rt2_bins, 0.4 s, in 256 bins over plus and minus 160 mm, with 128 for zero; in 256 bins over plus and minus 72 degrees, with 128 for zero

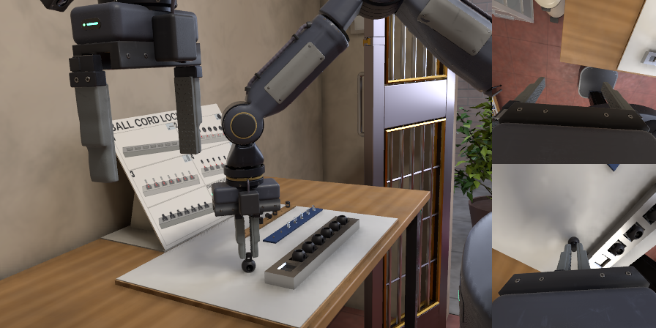R 521 -26 52, 0 0 -100, -81 -59 0, 10. L 418 342 297, 0 0 -100, 0 -100 0, 110. Camera 151 675 369, 45 -87 -20, -89 -45 -5

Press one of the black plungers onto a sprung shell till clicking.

0 130 126 138 128 128 128 240 128 128 128 128 128 128 0
